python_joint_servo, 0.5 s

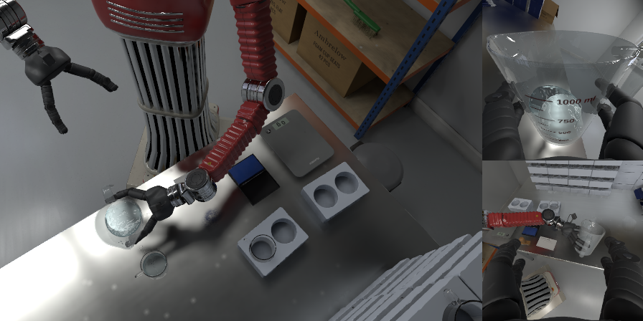R joints 49 41 -38 135 69 -78 106, 426 -50 370, 35 66 -66, 86 -51 -5, 126, tips 18 -74 147, 18 74 147, -18 74 147, -18 -74 147. L joints 26 20 -36 74 -79 37 -139, 599 22 103, 46 -85 -27, -72 -53 45, 111, tips 18 58 147, 18 -68 148, -18 -62 147, -18 57 147. Torso joints 508. Camera 863 338 1098, -45 -2 -89, -15 99 5
right.servo_j([0.857, 0.722, -0.669, 2.358, 1.207, -1.354, 1.843])
right.gripper.move(0.126)
right.move_thumb(0.018, -0.074, 0.147)
right.move_index(0.018, 0.074, 0.147)
right.move_middle(-0.018, 0.074, 0.147)
right.move_ring(-0.018, -0.074, 0.147)
left.servo_j([0.460, 0.355, -0.625, 1.295, -1.386, 0.640, -2.427])
left.gripper.move(0.111)
left.move_thumb(0.018, 0.058, 0.147)
left.move_index(0.018, -0.068, 0.148)
left.move_middle(-0.018, -0.062, 0.147)
left.move_ring(-0.018, 0.057, 0.147)
torso.move(0.508)

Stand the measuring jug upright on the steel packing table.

right.servo_j([0.856, 0.723, -0.669, 2.359, 1.207, -1.354, 1.844])
left.servo_j([0.442, 0.298, -0.692, 1.322, -1.595, 0.412, -2.578])
left.gripper.move(0.096)
left.move_thumb(0.018, 0.034, 0.148)
left.move_index(0.017, -0.033, 0.152)
left.move_middle(-0.019, -0.020, 0.146)
left.move_ring(-0.019, 0.018, 0.144)
